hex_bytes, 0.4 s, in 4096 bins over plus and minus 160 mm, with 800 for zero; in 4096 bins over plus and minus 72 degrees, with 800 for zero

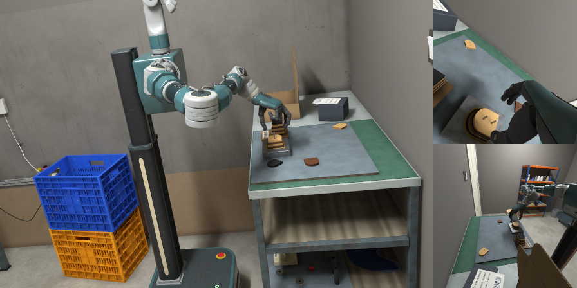R 143 491 1436, 6 100 -1, 99 -6 -15, 59, tips 15 10 125, 24 84 126, 6 83 125, -10 40 66, -22 40 58. Camera 1458, -5 35 94, 99 15 0

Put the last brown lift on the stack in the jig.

5A2A5A7E0699850AB558A8007F1800800814800800812800800800800800800800
